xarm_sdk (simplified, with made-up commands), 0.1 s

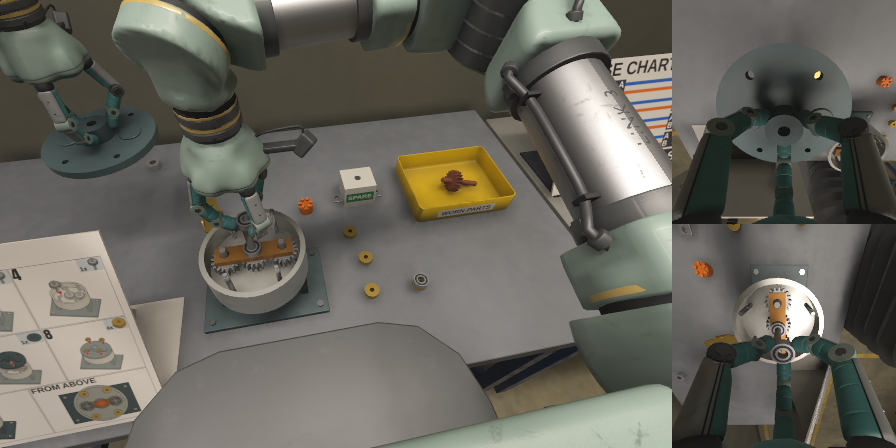R 397 56 220, -1 -1 -100, -87 50 0, 23, tips 0 -20 146, 16 9 145, -17 10 145. L 589 276 260, 0 0 -100, 50 -87 0, 33, tips 0 25 145, 22 -12 146, -20 -12 146. Camera 102 -11 570, 60 -12 -79, -18 -98 0
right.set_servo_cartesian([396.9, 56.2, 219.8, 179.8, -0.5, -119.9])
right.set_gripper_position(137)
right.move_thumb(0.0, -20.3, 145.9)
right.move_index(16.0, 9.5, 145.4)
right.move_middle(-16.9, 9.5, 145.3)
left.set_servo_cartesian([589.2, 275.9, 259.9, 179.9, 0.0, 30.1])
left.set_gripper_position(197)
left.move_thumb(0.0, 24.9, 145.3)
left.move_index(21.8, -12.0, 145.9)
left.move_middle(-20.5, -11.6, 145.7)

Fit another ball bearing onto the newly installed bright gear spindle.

right.set_servo_cartesian([407.5, 107.9, 188.6, 179.9, 0.1, -119.9])
right.set_gripper_position(49)
right.move_thumb(0.0, -12.0, 142.4)
right.move_index(7.0, 3.8, 140.7)
right.move_middle(-7.8, 4.0, 140.5)
left.set_servo_cartesian([588.9, 275.4, 262.4, 180.0, -0.1, 30.1])
left.set_gripper_position(110)
left.move_thumb(2.0, -3.1, 130.3)
left.move_index(-13.1, 11.0, 118.0)
left.move_middle(8.5, 3.4, 126.7)
